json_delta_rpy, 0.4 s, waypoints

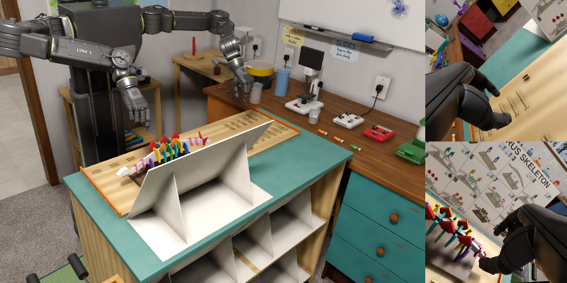R 536 -110 201, 2 -1 -100, 100 -5 2, 26, tips 12 13 105, 13 66 105, 5 37 62, -8 34 55, -18 33 49. L 517 340 176, 0 0 -100, -100 0 0, 18, tips 12 -18 105, 13 -61 106, 5 -36 62, -8 -33 56, -18 -33 50. Base. Camera 1406 -574 721, -65 57 -51, 64 77 4

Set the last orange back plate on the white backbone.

{"right": {"position": {"x": -55.7, "y": -94.6, "z": 0.0}, "rotation": {"roll": 0.2, "pitch": 1.4, "yaw": 2.5}, "thumb": {"thumb_x": 0.0, "thumb_y": 0.1, "thumb_z": 0.0}, "index": {"index_x": -0.3, "index_y": 0.9, "index_z": 0.6}, "middle": {"middle_x": 0.0, "middle_y": 0.1, "middle_z": 0.3}, "ring": {"ring_x": 0.0, "ring_y": 0.0, "ring_z": 0.1}, "little": {"little_x": 0.1, "little_y": -0.7, "little_z": 0.4}}, "left": {"position": {"x": -0.5, "y": -0.3, "z": 0.0}, "rotation": {"roll": -0.8, "pitch": 0.1, "yaw": 0.2}, "thumb": {"thumb_x": 0.1, "thumb_y": -0.1, "thumb_z": 0.0}, "index": {"index_x": -0.4, "index_y": -0.5, "index_z": -0.1}, "middle": {"middle_x": 0.0, "middle_y": -0.1, "middle_z": 0.2}, "ring": {"ring_x": 0.0, "ring_y": 0.1, "ring_z": 0.0}, "little": {"little_x": 0.2, "little_y": 0.4, "little_z": -0.2}}, "base": {"forward": -0.1, "left": 0.0, "turn_left": 0.0}}
